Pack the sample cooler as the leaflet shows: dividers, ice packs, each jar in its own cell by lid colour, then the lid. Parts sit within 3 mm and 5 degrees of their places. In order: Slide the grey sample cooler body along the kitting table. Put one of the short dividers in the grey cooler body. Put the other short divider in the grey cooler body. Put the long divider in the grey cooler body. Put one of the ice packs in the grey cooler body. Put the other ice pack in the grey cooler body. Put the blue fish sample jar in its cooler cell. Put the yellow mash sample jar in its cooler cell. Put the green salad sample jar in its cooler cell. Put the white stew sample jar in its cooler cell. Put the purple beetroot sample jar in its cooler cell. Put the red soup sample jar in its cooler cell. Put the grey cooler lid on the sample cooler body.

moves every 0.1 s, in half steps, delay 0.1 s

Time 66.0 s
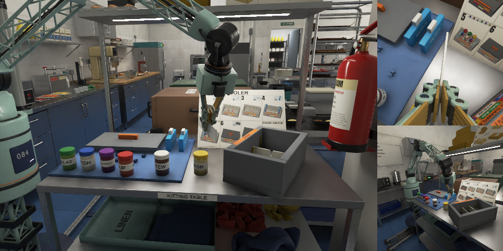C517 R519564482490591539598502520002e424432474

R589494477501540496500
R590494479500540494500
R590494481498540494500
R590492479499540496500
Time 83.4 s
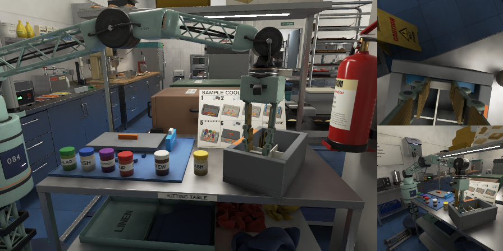C517 R556576444496600494418500557043e443478468

R500512500
R500504500
hold
hold
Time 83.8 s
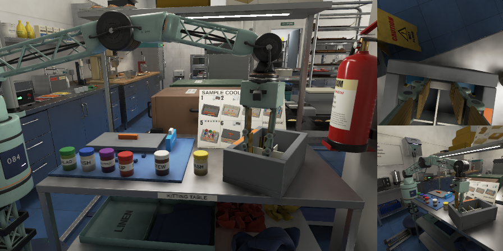C517 R556579444496600494418500557043e444479468

R501500502500500500511
hold
hold
hold
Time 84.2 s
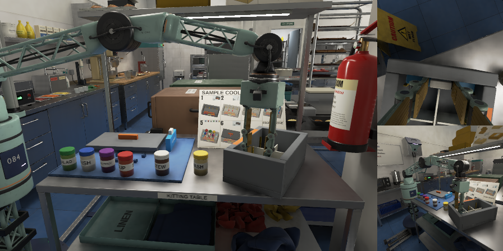C517 R556579444496600494418500558054e444480468

hold
hold
R500470500
R495440505498502501500
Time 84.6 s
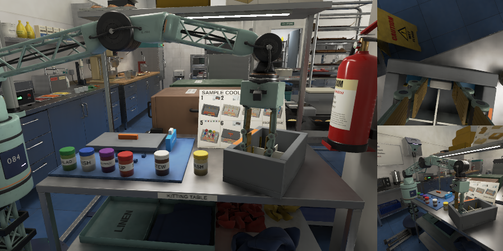C517 R556579444496600494418500557054e444480468

R476430527495510503500
R456448553491518506500
R440468571488524509500
R432478580488526511508
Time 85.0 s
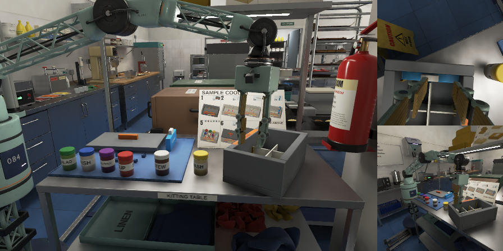C517 R550567451493599491424501565054e441466473

R431490584489528515500
R429496585490528517500
R428502587490530517500
R428502587491530519500
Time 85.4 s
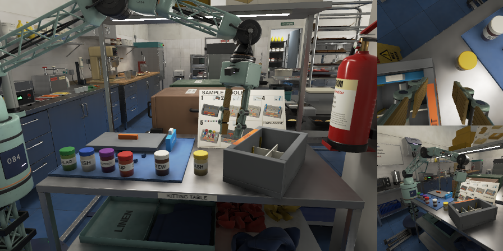C517 R535565469483597485438501579054e436451485

R428504587491530521500
R428506589493530520500
R424502590493532520500
R426502590495532522500
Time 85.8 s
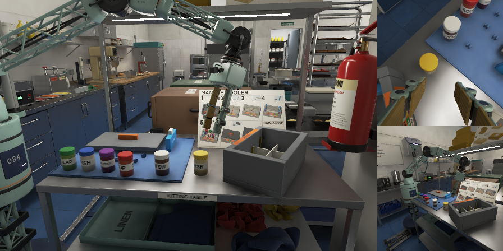C517 R520565487469594484457502590062e435447497

R426506590497532521500
R428506587497530521500
R428504587499530521500
R428506589500532523500
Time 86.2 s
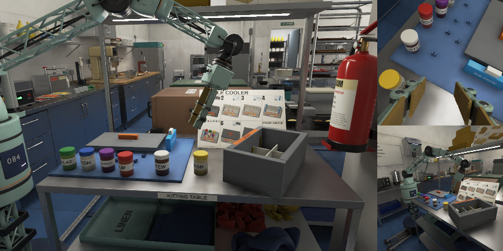C517 R505566506455589488477502597062e434446505

R429508585502532522500
R433512584503530520500
R432516580503528520500
R437520574503528520500
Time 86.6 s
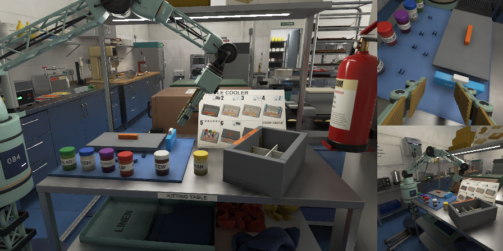C517 R490568524443582498498501600062e433446511

R455530557504522515500
R471530539505516511500
R485520521
hold
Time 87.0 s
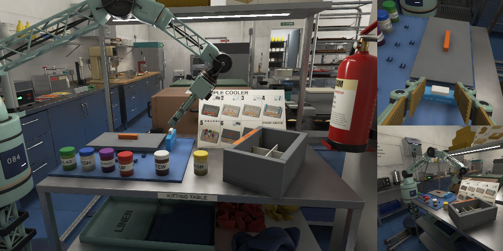C517 R481573534437577506511501599062e433448514

hold
hold
R500522500
R499542498502502501500
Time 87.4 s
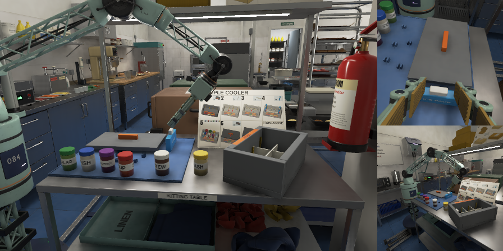C517 R481574534436577508512500599062e434449514

R499548498
R499536498
R500518500
hold
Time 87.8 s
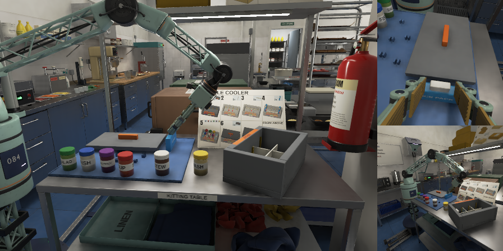C517 R481582534436576509513499599062e436454513

hold
R500498500499500498469
R500500500
hold
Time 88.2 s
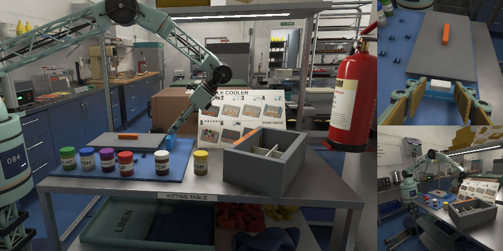C517 R481582534436576509513499599054e436454514

hold
hold
hold
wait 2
R502472499
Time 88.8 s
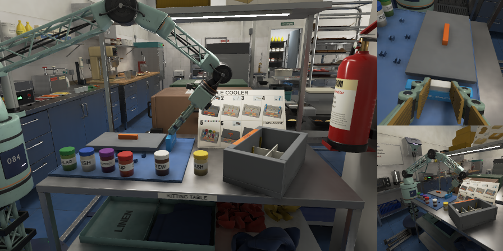C517 R481582534436576509513499599043e436454514

R504440499500502500500
R510418497500506500500
R517416494500508500500
R527418491501514504500
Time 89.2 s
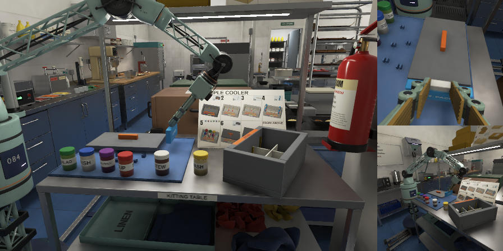C517 R482570534437577510516499599043e434448513

R536418487503520503500
R549428481503528503500
R558436479502534501500
R568450474504538501500
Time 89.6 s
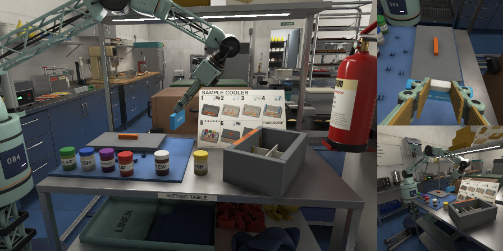C517 R491554531440577520531500595043e433444506

R570462474504540501500
R573476473504540501500
R574482474504540499500
R574490474504542499500
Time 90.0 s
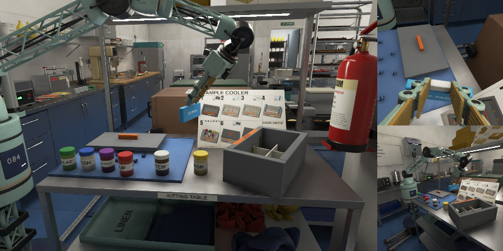C517 R506546525447577537556499583043e436450495

R572496473504542499500
R573500473503542497500
R573500473503542497500
R574500474503542495500
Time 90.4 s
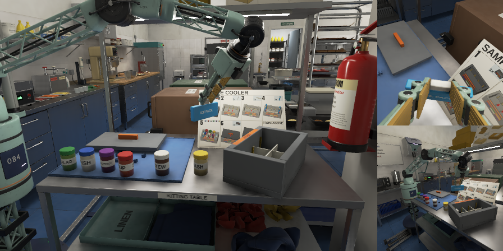C517 R521544520461576551577498563043e439457485

R576500474503542495500
R575500472501542496500
R575500472501542496500
R573500473501542496500
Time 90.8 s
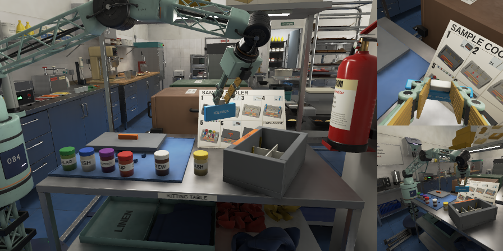C517 R537544514478577560592497538043e440461477

R576500474501542496500
R577500472501542496500
R577498472501544496500
R575498472500544494500
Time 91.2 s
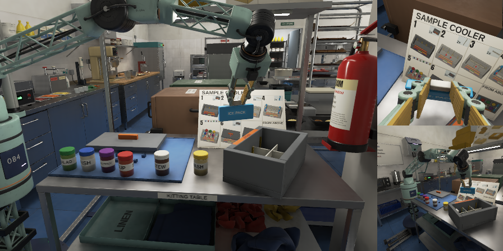C517 R550544509494576564599496514043e440463472

R576500474500542494500
R575502472498542494500
R575502472499542496500
R575500472498544494500
